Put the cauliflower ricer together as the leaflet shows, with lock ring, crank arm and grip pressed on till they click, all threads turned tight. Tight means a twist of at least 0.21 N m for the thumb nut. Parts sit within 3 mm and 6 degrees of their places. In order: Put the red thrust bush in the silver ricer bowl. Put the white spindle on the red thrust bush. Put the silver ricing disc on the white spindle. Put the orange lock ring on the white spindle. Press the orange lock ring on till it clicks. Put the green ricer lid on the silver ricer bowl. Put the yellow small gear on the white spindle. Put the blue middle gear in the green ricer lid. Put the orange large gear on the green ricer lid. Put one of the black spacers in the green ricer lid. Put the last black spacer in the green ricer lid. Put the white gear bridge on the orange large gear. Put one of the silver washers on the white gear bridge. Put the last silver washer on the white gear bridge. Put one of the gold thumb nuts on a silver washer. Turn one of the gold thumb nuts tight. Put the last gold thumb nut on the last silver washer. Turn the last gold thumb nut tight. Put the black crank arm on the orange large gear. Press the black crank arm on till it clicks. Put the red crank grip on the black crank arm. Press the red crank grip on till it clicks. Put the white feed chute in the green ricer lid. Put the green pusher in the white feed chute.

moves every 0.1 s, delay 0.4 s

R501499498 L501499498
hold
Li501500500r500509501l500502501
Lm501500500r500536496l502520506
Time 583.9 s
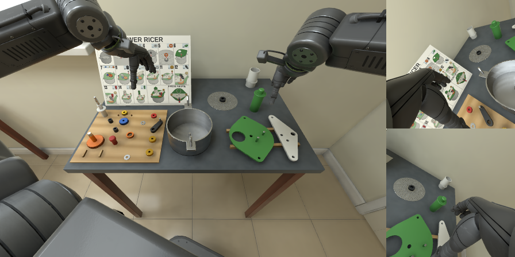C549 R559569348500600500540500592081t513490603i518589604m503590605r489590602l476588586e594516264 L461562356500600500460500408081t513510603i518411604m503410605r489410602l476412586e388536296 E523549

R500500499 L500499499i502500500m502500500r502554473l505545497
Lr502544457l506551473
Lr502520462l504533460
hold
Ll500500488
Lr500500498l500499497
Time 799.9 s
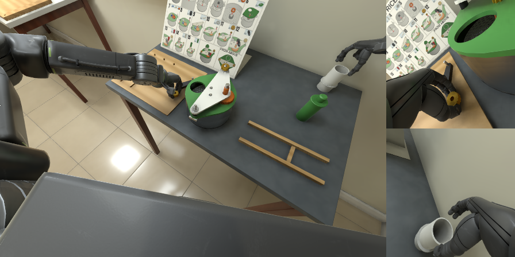C560 R636593369500600500498500600063t513502604i520577606m505577605r491533555l482533550e608545278 L480616357500600500450501413022t513477604i520442605m505442605r492466554l482467549e403542310 E510560

L501460496500490500500e499481497
L502446492500484500500r500500498l500500498e500473496
L505438487500479500500e506470498
L507437483500476500500e510468499
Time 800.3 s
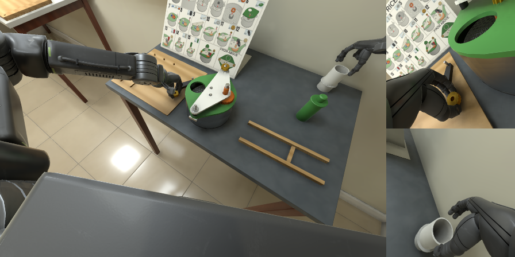C560 R636593369500600500498500600063t513502604i520577606m505577605r491533555l482533550e608545278 L480615357500600500450500413022t513477604i520443605m505443605r492466551l483467547e403541310 E510560

L510441479500475500500t501489497r500499498l500499499e515467501
L511445476500474500500e521461501
L513450473500474500500e528453499
L514453470500474500500e535445495
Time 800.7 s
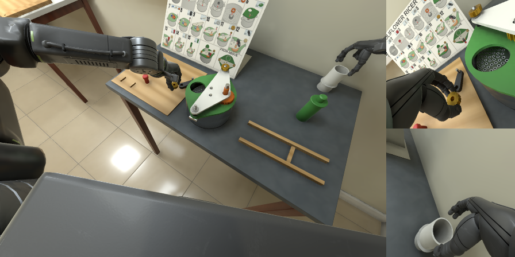C560 R636593369500600500498500600063t513502604i520577606m505577605r491533555l482533550e609545278 L480604356501600500460501408022t513477604i520443605m505443605r492466550l482467545e403535309 E510560

L515457466500474501500e540440490
L516460464499474501500e545438485
L518464460499474501500e550439479
L520469457499473500500r499499499l500499499e554441473
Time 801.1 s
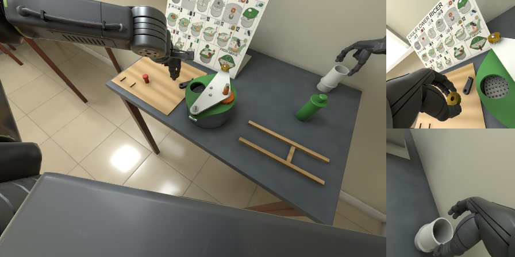C560 R636593369500600500497500600063t513502604i520577606m505577605r491533555l482533550e608545278 L484583349501600501490501400022t513477604i520443605m505443605r492465548l482466543e408523309 E510560

L523479452500473500500e561444467
L524492449500474500500e568448462
L522514455500476500500e573460465
L516533465500478500500e570480479
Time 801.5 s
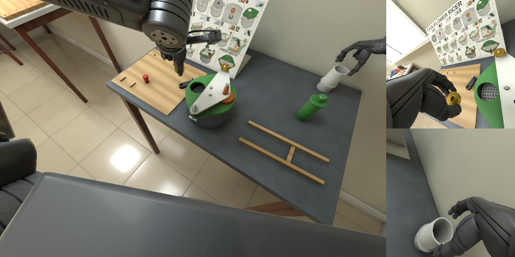C560 R636593369500600500498500600063t513502604i520577606m505577605r491533555l482533550e608545278 L489570338501600500518500402022t513477604i520443605m505443605r492465548l482466543e421504305 E510560

L509542478500484500500e555497495
L503540489499490500500e538507505
L500528495e522508507
Le511506505
